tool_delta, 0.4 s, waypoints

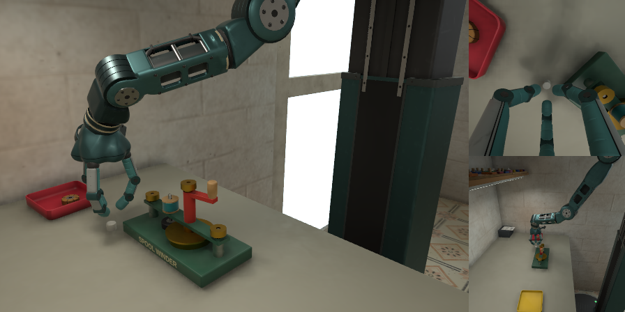R -236 288 595, 1 100 0, 83 -1 -55, 23, tips 0 -21 152, 17 10 151, -17 10 151. Base. Camera 340, 0 31 95, 100 0 0

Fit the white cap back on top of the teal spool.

R499499502501500500505t500498501i503501501m498501501 B500500501
